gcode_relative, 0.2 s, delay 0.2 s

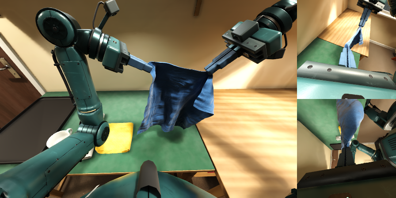R 400 -182 1185, -1 67 -74, -99 -13 -11, 2. L 415 4 1183, 21 -85 -49, -97 -23 -2, 2. Base. Head 0 40. Camera 114 0 1310, 77 0 -64, 0 -100 0

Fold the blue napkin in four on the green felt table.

T1 G91 G1 X0.0 Y0.0 Z0.0 A0.0 B0.0 C0.0 S2.3
T2 G91 G1 X0.0 Y0.0 Z0.0 A0.0 B0.0 C0.0 S0.1
